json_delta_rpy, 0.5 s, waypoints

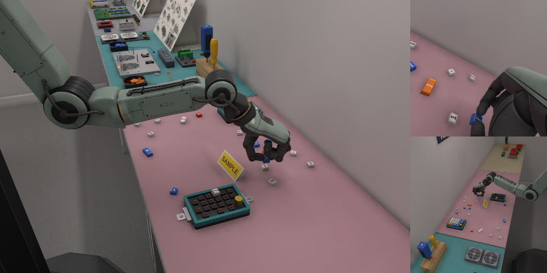R 709 125 53, 4 0 -100, 98 19 4, 3, tips 22 40 129, 25 71 131, 8 54 76, -13 50 68. Base. Camera 647 -620 603, -12 83 -54, 99 14 0

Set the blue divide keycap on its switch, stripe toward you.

{"arm": {"position": {"x": -29.5, "y": -34.1, "z": -0.9}, "rotation": {"roll": 0.4, "pitch": 0.1, "yaw": 31.3}, "grip": 0.00, "thumb": {"thumb_x": 1.4, "thumb_y": 5.9, "thumb_z": -2.3}, "index": {"index_x": 0.9, "index_y": -5.7, "index_z": -2.7}, "middle": {"middle_x": 0.0, "middle_y": 0.0, "middle_z": -0.2}, "ring": {"ring_x": 0.0, "ring_y": 0.9, "ring_z": -0.9}}, "base": {"forward": 0.1, "left": 0.0, "turn_left": 0.0}}
